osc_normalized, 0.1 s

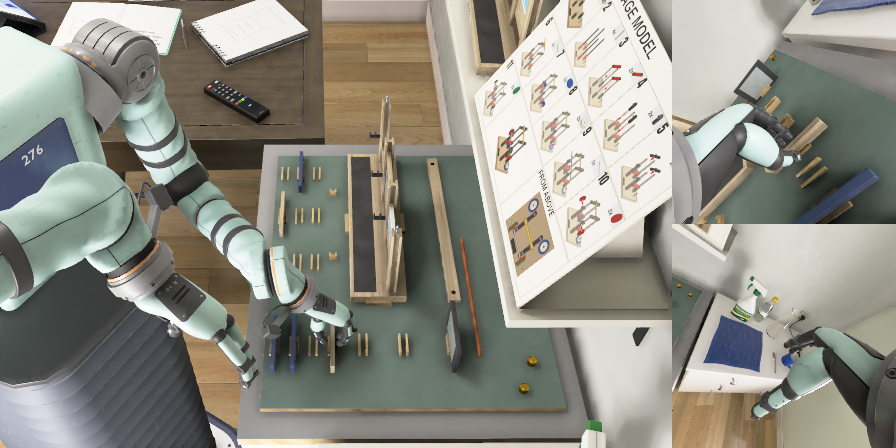R 431 -55 453, 0 0 -100, 100 0 0, 81, tips 13 -10 103, 18 89 104, 3 90 105. L 395 241 37, 0 0 -100, -85 -53 0, 14, tips 13 -25 105, 18 -52 106, 4 -52 105. Base. Camera 746 -316 1106, -34 56 -76, 85 53 0

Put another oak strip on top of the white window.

[0.000, 0.000, 0.000, 0.000, 0.000, 0.000, -1.00, 0.000, 0.000, 0.000, 0.000, 0.000, 0.000, 0.000, 0.000, 0.000, 0.000, 0.000, 0.000, 0.000, 0.000, 0.000, 0.90, 0.000, -0.007, 0.000, 0.000, 0.009, 0.000, 0.000, 0.008, 0.000, 0.000, 0.000, 0.000]
